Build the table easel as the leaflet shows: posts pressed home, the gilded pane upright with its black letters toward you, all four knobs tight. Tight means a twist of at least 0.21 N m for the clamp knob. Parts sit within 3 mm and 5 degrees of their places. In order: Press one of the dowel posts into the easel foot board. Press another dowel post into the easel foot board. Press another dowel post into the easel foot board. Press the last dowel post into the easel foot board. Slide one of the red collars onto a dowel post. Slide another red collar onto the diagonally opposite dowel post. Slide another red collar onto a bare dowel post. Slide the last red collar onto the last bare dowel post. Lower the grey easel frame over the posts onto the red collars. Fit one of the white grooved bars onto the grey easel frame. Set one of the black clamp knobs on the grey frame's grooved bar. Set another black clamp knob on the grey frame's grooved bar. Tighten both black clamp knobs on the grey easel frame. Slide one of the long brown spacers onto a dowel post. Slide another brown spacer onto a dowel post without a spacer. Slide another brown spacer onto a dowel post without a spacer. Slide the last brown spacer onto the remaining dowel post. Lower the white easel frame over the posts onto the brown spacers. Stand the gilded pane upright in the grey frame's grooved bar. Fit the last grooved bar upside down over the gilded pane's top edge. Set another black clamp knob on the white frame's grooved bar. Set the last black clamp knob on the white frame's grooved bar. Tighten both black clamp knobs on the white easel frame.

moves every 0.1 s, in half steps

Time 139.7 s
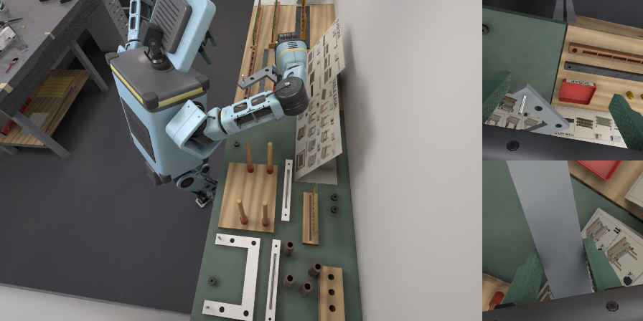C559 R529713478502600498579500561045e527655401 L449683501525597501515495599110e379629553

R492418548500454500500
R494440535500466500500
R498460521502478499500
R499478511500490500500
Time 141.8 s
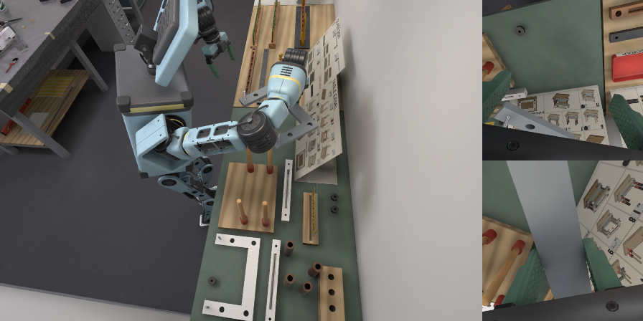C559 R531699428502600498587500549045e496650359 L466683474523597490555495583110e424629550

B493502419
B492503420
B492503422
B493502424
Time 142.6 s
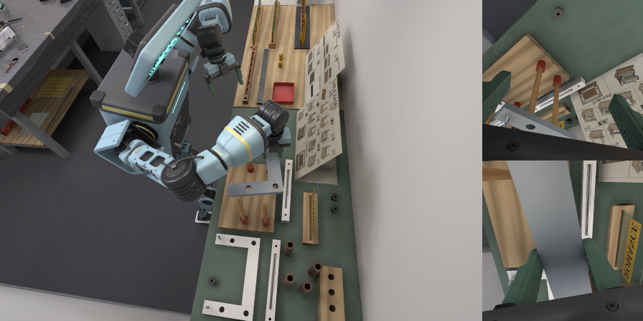C559 R509699370500600497600500505045e447650324 L470683440516597481586495551110e466629527

B496502452
R498498501 B496501461
B497500469
B498500478
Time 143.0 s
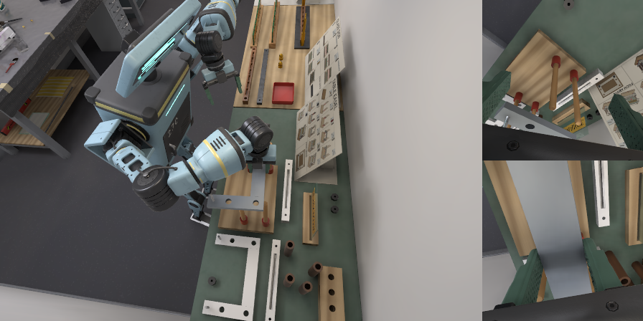C559 R499699358500600497600500494045e430650319 L468683432514597479591495540110e475629518

B499501488
hold
hold
hold
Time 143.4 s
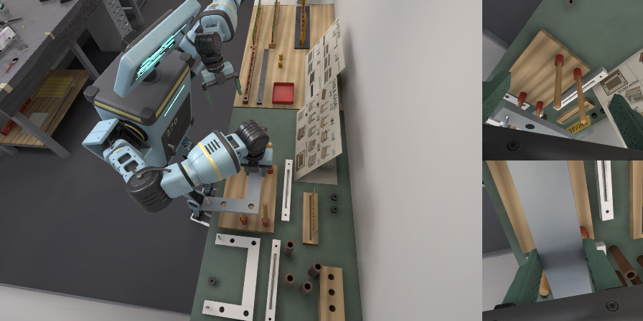C559 R496699355500600497600500491045e428650318 L468683430514597479593495537110e477629516

R499498498
hold
hold
hold
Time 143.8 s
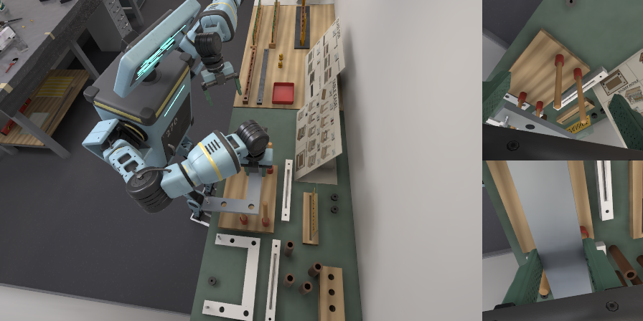C559 R496699355500600497600500491045e428650318 L468683429514597479593495537110e477629516

R509498508
R521498515
R538500528
R551504537
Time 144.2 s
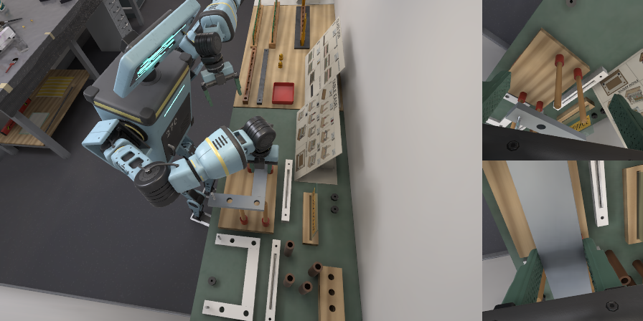C559 R502699359499600497600501491045e432650323 L468683429514597479593495537110e477629516

R543518531
R524532518
R510530505
R502520501
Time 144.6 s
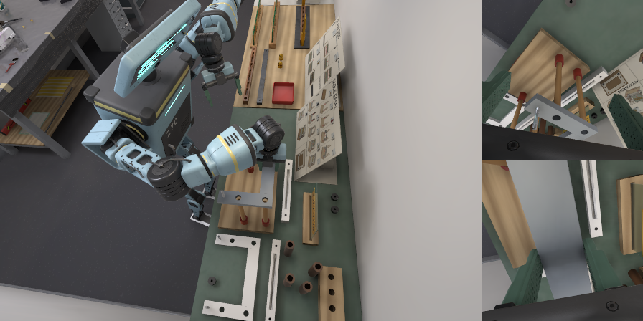C559 R507705363499600497600500491045e438653328 L468683429514597479593495537110e477629516

R498510501
hold
hold
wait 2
R500502500
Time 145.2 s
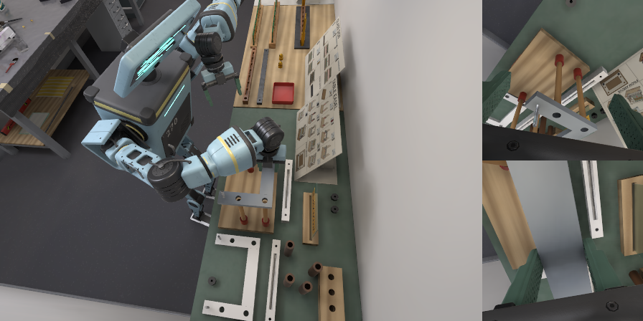C559 R507706363499600497600500491045e438654328 L468683430514597479593495537110e477629516

R501506502
R499508502
R498508501502500499500
R499508498
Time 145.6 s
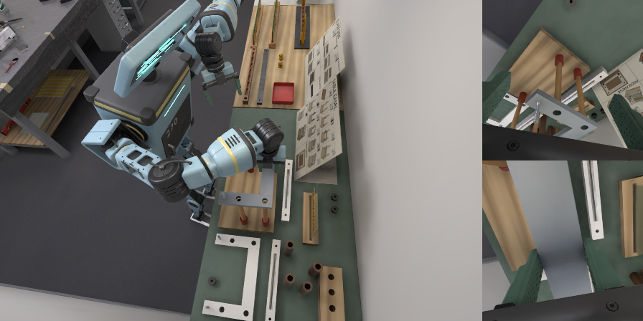C559 R507708363500600498600500491045e438655327 L468683430514597479593495537110e477629516

R499508498
R498508501
R499506502
hold
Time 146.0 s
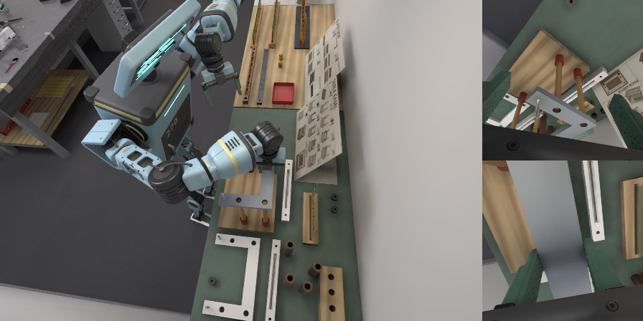C559 R507710363500600498600500491045e438656326 L468683430514597479593495537110e477629516

R500500500
hold
hold
R500516500
R500536500
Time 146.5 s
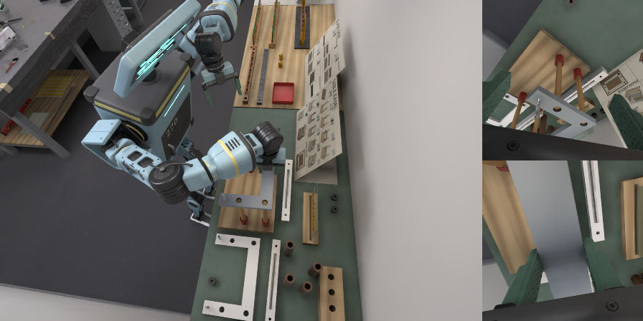C559 R507711363500600498600500491045e438657326 L468683430514597479593495537110e477629516

R500562500
R500580500e505530494
R498590501
R498588501
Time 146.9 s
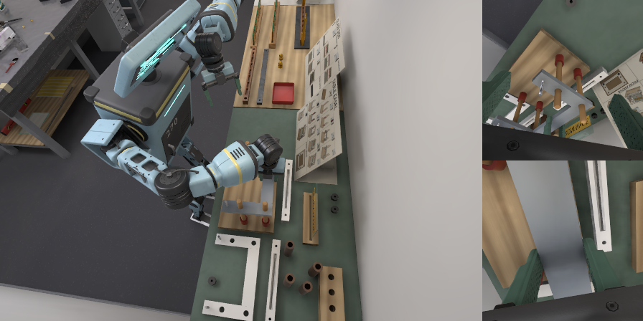C559 R507728363500600498600500491045e439664325 L468683430513597479593495537110e477629516

R500588500
R500588500
R498580501
R498568501
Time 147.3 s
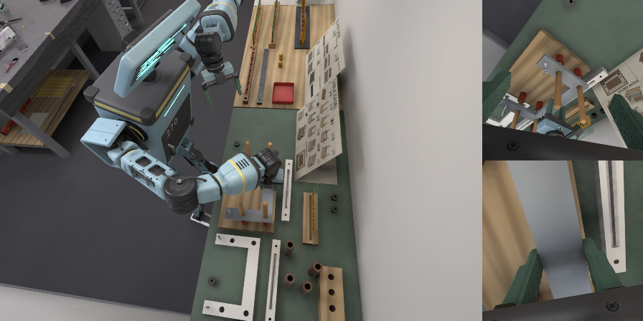C559 R507747363500600499600500491045e441674325 L468683430514597479593495537110e477629516

R500546500
R500528500
R500512500
hold
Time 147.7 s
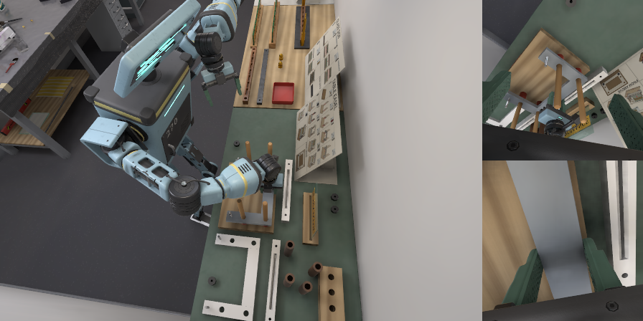C559 R507755363500600499600500491045e442678326 L468683430514597479593495537110e477629516

hold
R498500501500500500514
hold
hold
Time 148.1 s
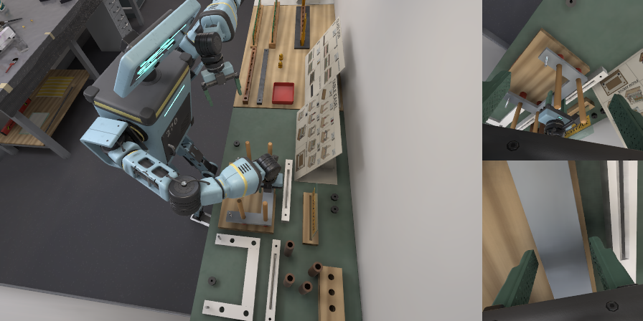C559 R507755363500600499600500491058e442678326 L468683430514597479593495537110e477629516

hold
R502492499
R502478499
R504456501500500500489
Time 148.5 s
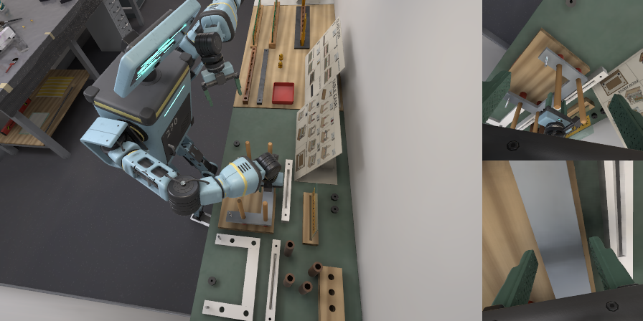C559 R507752363500600499600500491059e442677326 L468683430513597479593495537110e477629516

R509432503e500460506
R531444514500502500500
R566484526
R581520534498502501500
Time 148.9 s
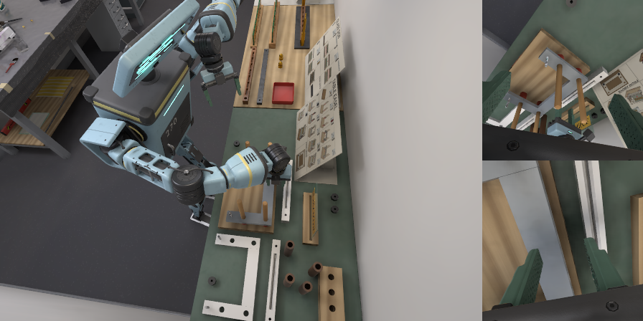C559 R516744367500600499600500490048e446673333 L467683430514597479593495537110e477629516

R576526532
R557520523499502498500
R535514512
R518508505
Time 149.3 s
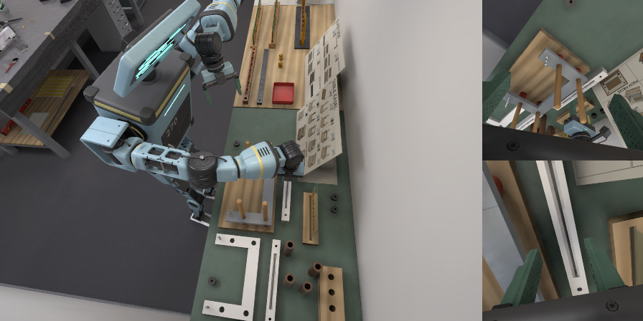C559 R527748372499600498599500489048e454680349 L468683430514597479593495537110e477629516

R509504502
hold
hold
hold
R500512500
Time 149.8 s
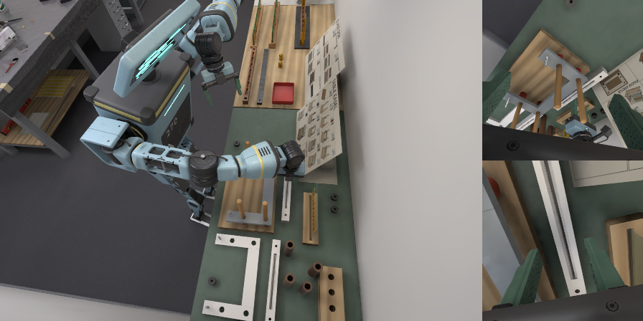C559 R528748372500600498599500489048e454680350 L468683430514597479593495537110e477629516

R500528500
R500544500
R501552502
R501552502
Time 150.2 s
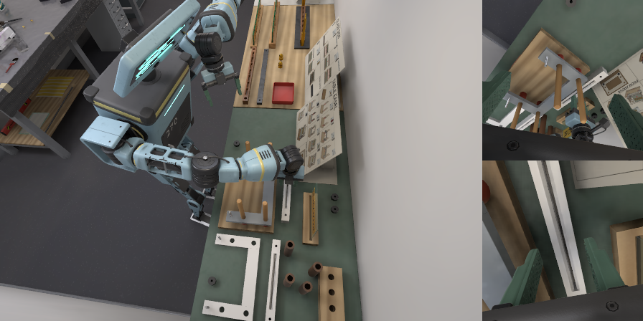C559 R528757372500600498599500489048e455685352 L468683430514597479593495537110e477629516

R500544500
R500542500
R500542500
R501532498
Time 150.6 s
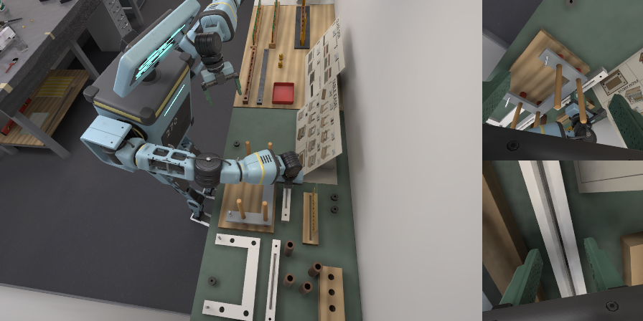C559 R527766372500600499599500489048e455691355 L468683430514597479593495537110e477629516

R500522500
hold
R500504500
hold
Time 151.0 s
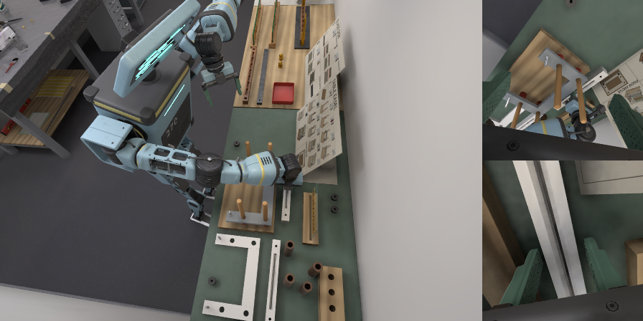C559 R528769372500600498599500489048e455693356 L468683430514597479593495537110e477629516

hold
R500500500501502502460
R500500500501502502460
R498500501500500500460
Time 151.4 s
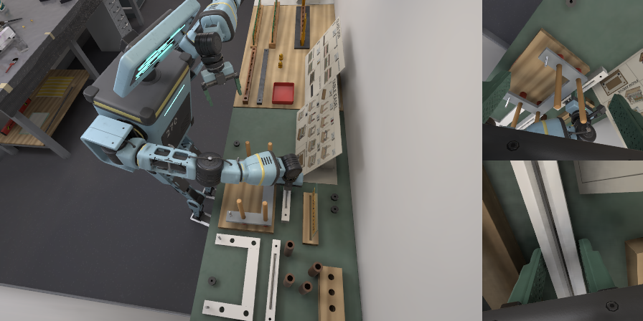C559 R528769372499600499599501488032e455694357 L468683430514597479593495537110e477629516

R500500500499500498468
R500496500
R500482500
R502462499
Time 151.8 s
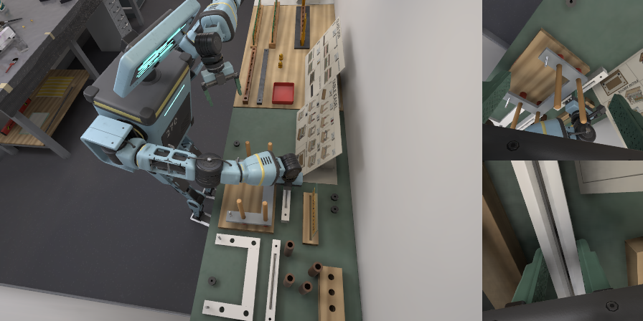C559 R527768372500600499599500488031e455692355 L468683430513597479593495537110e477629516

R500434500500498500500
R500410500
R500388500
R500376500
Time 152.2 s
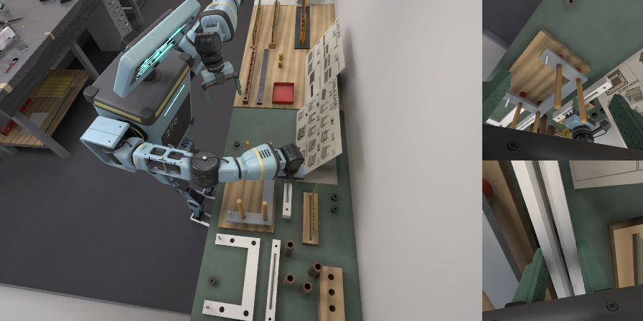C559 R528753372500600498599500489031e454681351 L468683430514597479593495537110e477629516

R500372500
R498372501
R492372500
R481374499
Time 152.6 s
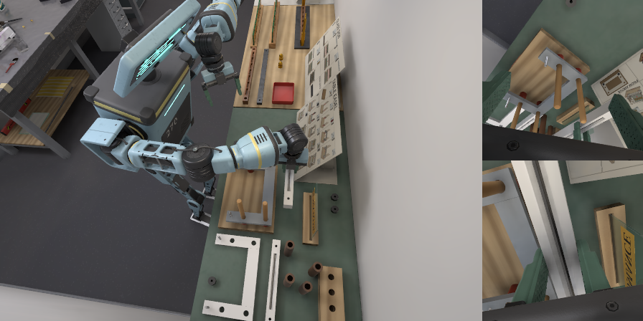C559 R527721372500600498599500489031e453667349 L468683430513597479593495537110e477629516

R457384496e474426468
R434398495501498502500e456426444
R414426492
R403454491
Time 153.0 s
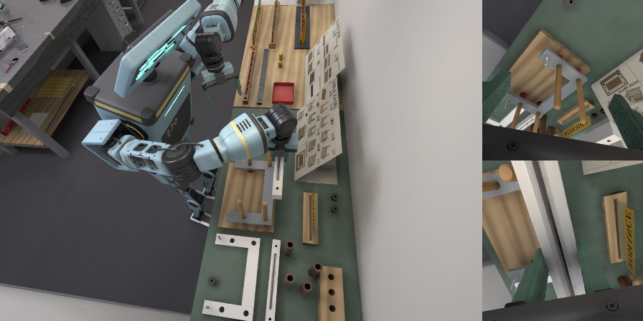C559 R514700371500600497599500489031e444652338 L468683430513597479593495537110e477629516

R393474490
R381488492
R372502490
R372514490501498502500e419496426
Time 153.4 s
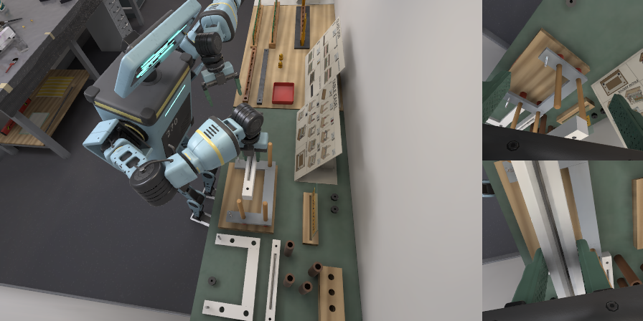C559 R489696368501600497599499489031e428648320 L468683430513597479593495537110e477629516

R393546492
R424584496
R458612498
R485614498e504546484
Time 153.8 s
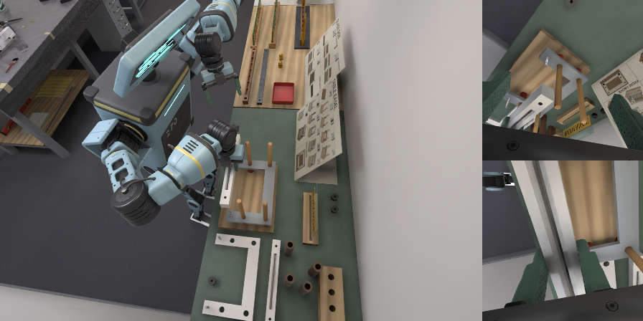C559 R472712366501600497600499490031e419654310 L468683430513597479593495537110e477629516

R498600501
R501580502
R498560501
R498538501
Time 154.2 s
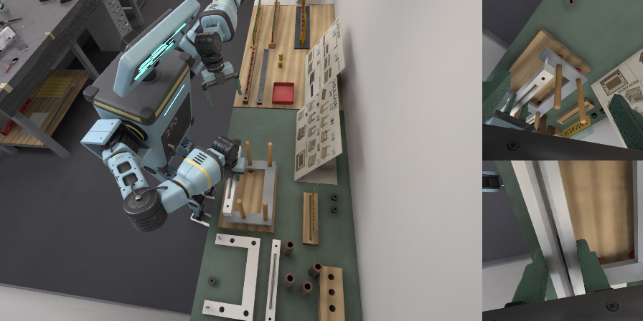C559 R472731366500600498600499491031e422662309 L468683430514597479593495537110e477629516

R500520500
hold
hold
R500500500
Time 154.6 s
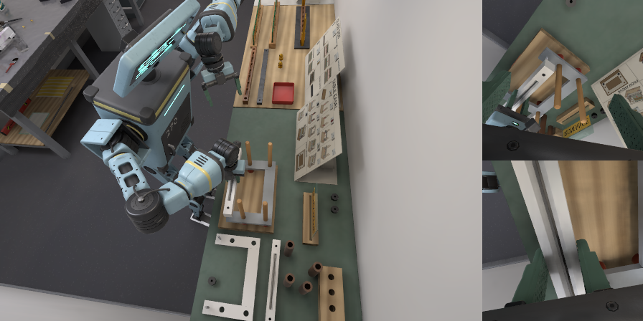C559 R472734366501600498600499491031e422663309 L468683430514597479593495537110e477629516

R500502500
R500506500
R500506500
R500508500
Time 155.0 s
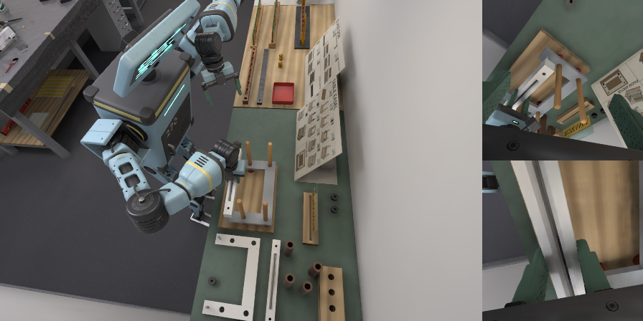C559 R472735366501600498600499491031e422664309 L468683430514597479593495537110e477629516

R500508500
R500508500
R500508500
R500508500
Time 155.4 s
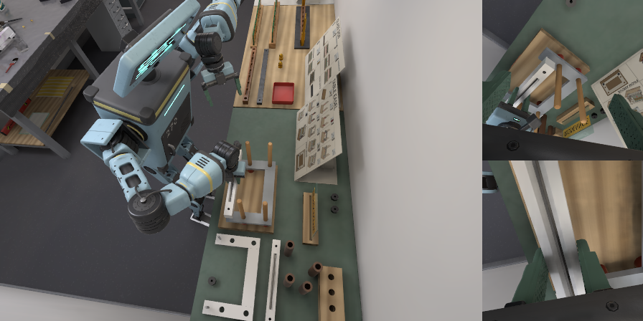C559 R472737366501600498600499491031e422665309 L468683430514597479593495537110e477629516

R500506500
hold
hold
R500500500
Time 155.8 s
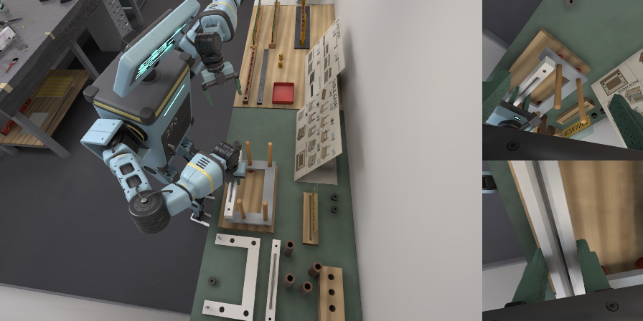C559 R472738366501600498600499491031e423666309 L468683430514597479593495537110e477629516

R500512500
R500524500
R500536500e507512502
R500540500e507514502
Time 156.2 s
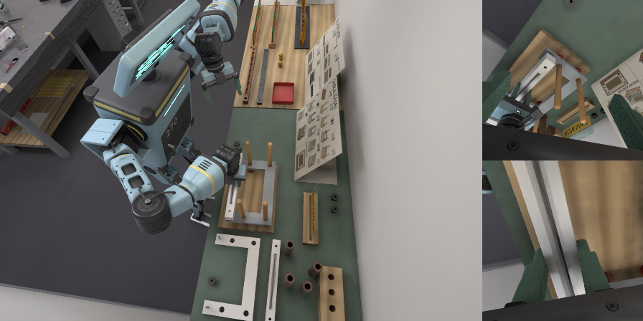C559 R472744366500600498600499491031e424668309 L468683430513597479593495537110e477629516

R500534500e504514499
R500520500e502510499
Re499504498
hold
R500500500
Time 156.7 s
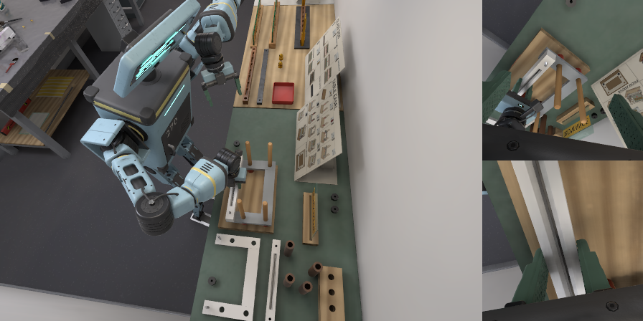C559 R472748366501600498600499491031e424670309 L468683430514597479593495537110e477629516

hold
R500500500500502500514
hold
R500500500500500500500
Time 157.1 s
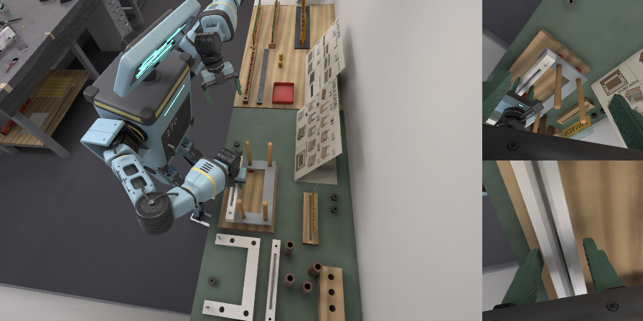C559 R472748366501600498600499490045e424670309 L468683430514597479593495537110e477629516

hold
R500498500 L500502500500500500460
R500484500 L501516502502500501460
R500462500500500500540 L502536506503498503460
R499434498500500500540 L500568508506496505460
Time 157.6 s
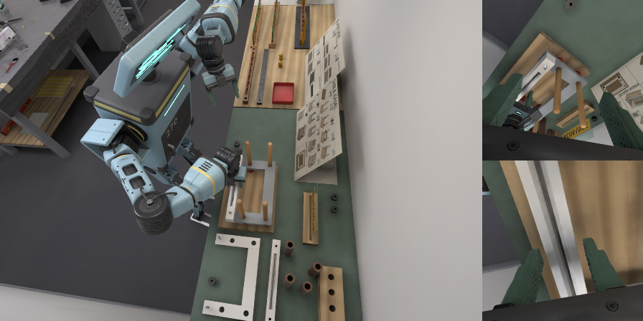C559 R472744366501600498600499490052e424668309 L468687430512597480592496538079e478630516

R502410493500496500540e480454497 L502596512508494506465e521524485
R507394475500482500540e473450493 L502614514511492507500e527528477
R513386459500466500529e466456491 L502620514511492507500e531540472
R513384452501452502500e468464491 L502624514511492507500e538546466
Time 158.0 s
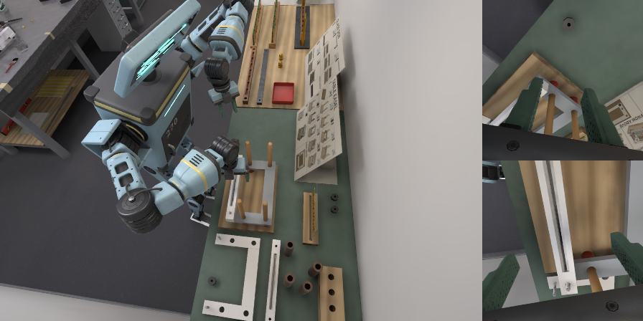C559 R473722361501600498600499504109e418659307 L468711433508599488590498543044e484637511

R516380449500442500500e472464496 L502622514511492507500e535548462
R516384447498438501500e479468500 L501624516511492507500e535556462
R514384450498438501500e485468505 L502614514511492507500e531556464
R512402457500446500500e492476509 L502598512509494508500e526556469
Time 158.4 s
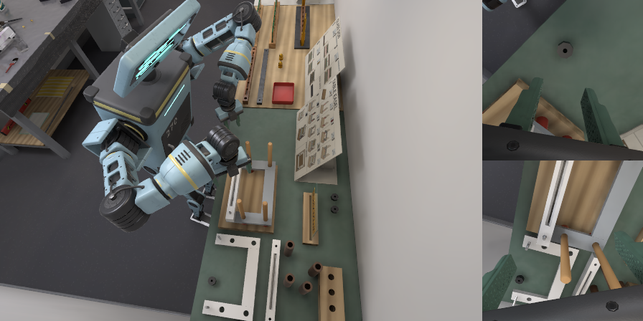C559 R476696350501600498589501547110e412651307 L468737436503600497588499548044e492649503

R511426466500458500500e498480507 L500578508506496507500e520550477
R508448477498472501500 L500552506503496503500e510528484
R502466487498482501500 L499530504e505518490
R501484496 L501514502
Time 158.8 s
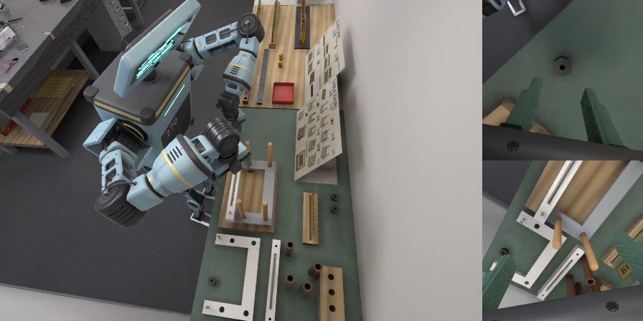C559 R478683345500600497575501566110e412647308 L468750437500600500586500550044e495656499

hold
R502498499500500500500 L502496499500500500500
hold
hold
